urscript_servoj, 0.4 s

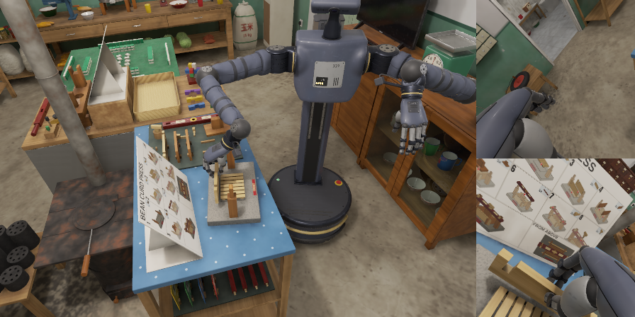R joints 92 59 -104 96 56 -96 118, 545 -438 123, 0 -2 -100, 17 -98 2, 7, tips 15 33 124, 24 56 126, 6 56 125, -10 42 56, -22 42 51. L joints 82 50 -58 118 64 -98 58, 520 200 297, 0 0 -100, -100 0 0, 96, tips 15 12 123, 21 -106 124, 4 -106 125, -13 -107 122, -28 -104 102. Torso joints 659. Base. Camera 1399 -194 957, -74 -13 -65, -13 99 -5
servoj([1.6057, 1.0286, -1.8100, 1.6684, 0.9807, -1.6816, 2.0611]) # right
rq_move(235) # right
set_thumb([0.015, 0.033, 0.124]) # right
set_index([0.024, 0.056, 0.126]) # right
set_middle([0.006, 0.056, 0.125]) # right
set_ring([-0.010, 0.042, 0.056]) # right
set_little([-0.022, 0.042, 0.051]) # right
servoj([1.4357, 0.8775, -1.0209, 2.0633, 1.1119, -1.7050, 1.0191]) # left
rq_move(0) # left
set_thumb([0.015, 0.012, 0.123]) # left
set_index([0.021, -0.106, 0.124]) # left
set_middle([0.004, -0.106, 0.125]) # left
set_ring([-0.013, -0.107, 0.122]) # left
set_little([-0.028, -0.104, 0.102]) # left
set_torso([0.659])
set_base([0.000, 0.000, 0.0000])

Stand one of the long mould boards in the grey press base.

servoj([1.5852, 1.0170, -1.8092, 1.6391, 0.9958, -1.6668, 2.0338]) # right
rq_move(255) # right
set_thumb([0.016, 0.045, 0.121]) # right
set_index([0.022, 0.050, 0.123]) # right
set_middle([0.006, 0.051, 0.123]) # right
set_ring([-0.011, 0.042, 0.057]) # right
